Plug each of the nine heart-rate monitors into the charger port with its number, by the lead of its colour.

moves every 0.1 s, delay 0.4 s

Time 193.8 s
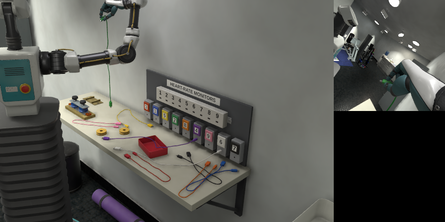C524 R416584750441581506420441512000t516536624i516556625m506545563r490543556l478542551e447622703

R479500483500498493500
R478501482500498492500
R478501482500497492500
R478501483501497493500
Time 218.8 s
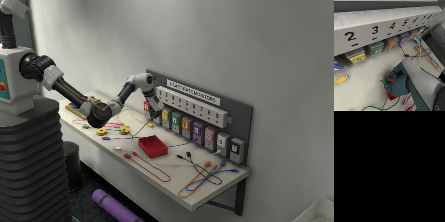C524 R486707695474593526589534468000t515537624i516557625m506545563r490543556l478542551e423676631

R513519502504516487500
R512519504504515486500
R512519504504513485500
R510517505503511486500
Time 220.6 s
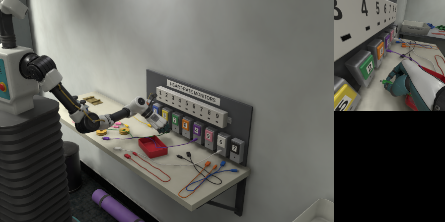C524 R503730699540585535567500426000t515537624i516557625m506545563r490543556l478542551e405694649

R503498505502504498500
R504499507503506498500
R505499507503507497500
R505499506503507497500
R504498506503506497500
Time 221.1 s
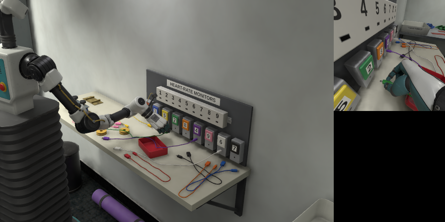C524 R504730699540584535566500425000t515537624i516557625m506545563r490543556l478542551e405694649

R504498506503505498500
R503498506502505498500
hold
hold
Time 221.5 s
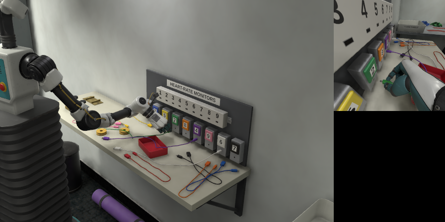C524 R506730701546582535559501419000t515537624i516557625m506545563r490543556l478542551e406693655

hold
R499498499
hold
R500498501
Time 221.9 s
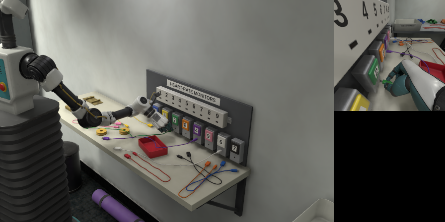C524 R508730704550579534554502416000t515537624i516557625m506545563r490543556l478542551e406692660

R501498502
R502498503
R502498503
R502498504500501499500
R502498505500502499500
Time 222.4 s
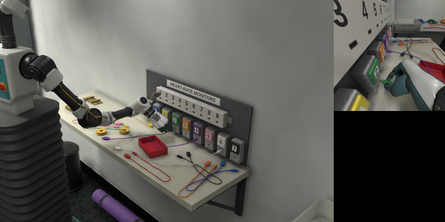C524 R508730704550579534554502416000t515537624i516557625m506545563r490543556l478542551e406692660

R502497504500502500500
R501497503
hold
hold
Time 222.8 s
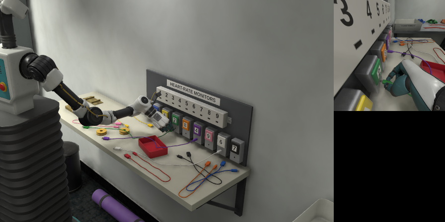C524 R510730705551579534554501416000t515537624i516557625m506545563r490543556l478542551e407691662

hold
R497498498501499499500
R494498494501498499500
R490498490500498500500
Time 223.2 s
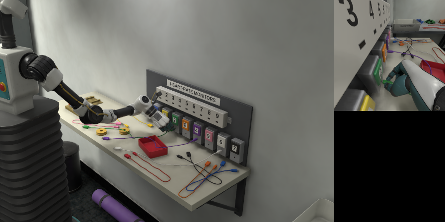C524 R510730706551580532552501415000t515537624i516557625m506545563r490543556l478542551e407690664

R488497488
R490498492
hold
R498498500
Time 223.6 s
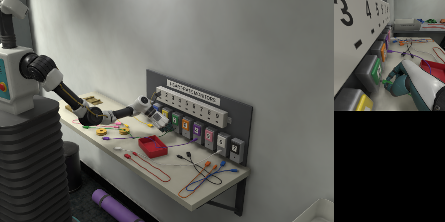C524 R509730705551579534553502415000t515537624i516557625m506545563r490543556l478542551e407691662

hold
hold
R502497503
R505495507
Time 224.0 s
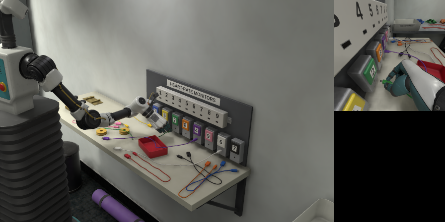C524 R506730702551579534554502416000t515537624i516557625m506545563r490543556l478542551e405693657

R504495507500499500500
hold
hold
hold
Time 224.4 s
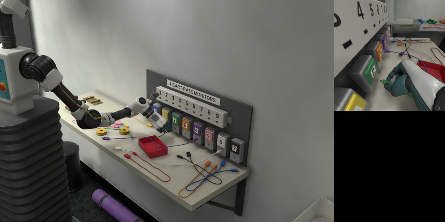C524 R507730703551579534554502416000t515537624i516557625m506545563r490543556l478542551e405693657

R500498500
R502498502
R503497503
R502498504
R502498505500502499500
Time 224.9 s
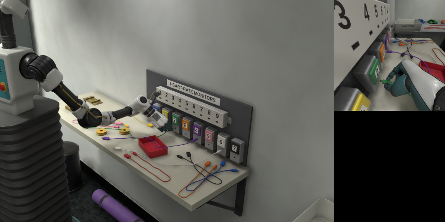C524 R508729704550580534555502416000t515537624i516557625m506545563r490543556l478542551e406692660

R502498505500503499500
hold
hold
hold
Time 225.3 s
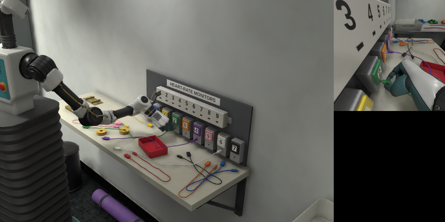C524 R510729705550579534554502416000t515537624i516557625m506545563r490543556l478542551e407691661

R498498499500499500500
R495498495500497500500
R490498491
R488498489
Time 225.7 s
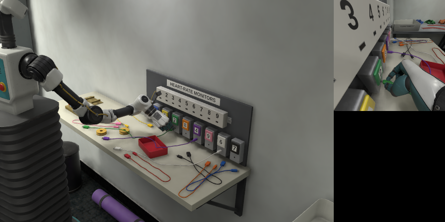C524 R510729706552579532552501415000t514537624i516557625m506545563r490543556l478542551e407691664

R490498492
R495498496
hold
hold
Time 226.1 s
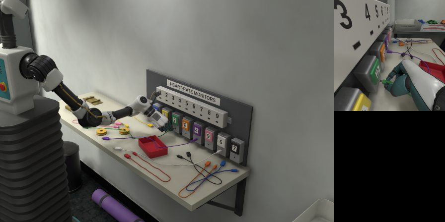C524 R508729704550579534554501416000t515537624i516557625m506545563r490543556l478542551e406692660

R503500503
R507502505
hold
hold
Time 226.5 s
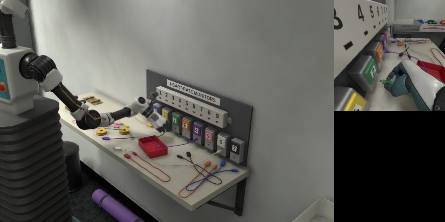C524 R506729702551579534554501416000t515537624i516557625m506545563r490543556l478542551e405694657

R499498500
hold
hold
R500498501
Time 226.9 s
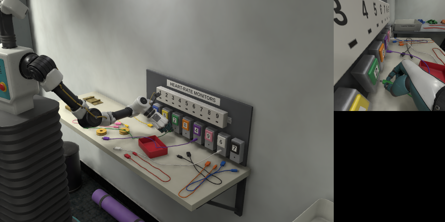C524 R508730703551579534554501416000t515537624i516557625m506545563r490543556l478542551e406692659

R501499502
R502498503t505530486i506470484
R503498504501501500500
R503497504500502500500
R502498504500503500500
R501497503
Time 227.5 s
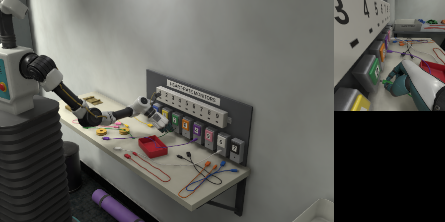C524 R509731704550579534554501416000t515537624i516557625m506545563r490543556l478542551e406692660

hold
hold
hold
R498499498500499499500
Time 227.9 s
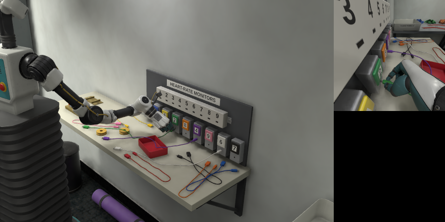C524 R510730705551580532552501414000t515537624i516557625m506545563r490543556l478542551e407691664

R494498494500497499500
R490499490
R488497489
R490498493
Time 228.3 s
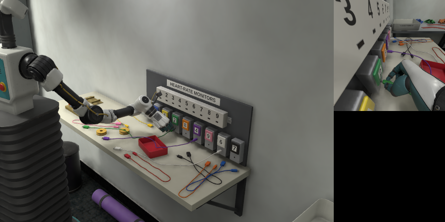C524 R510730705551580532552501414000t515537624i516557625m506545563r490543556l478542551e407690664

hold
R498498500
hold
hold
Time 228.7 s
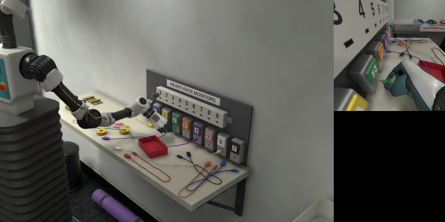C524 R507730702551579534554501416000t515537624i516557625m506545563r490543556l478542551e406693658

hold
R502497503
R505495506500500501500
R504495506
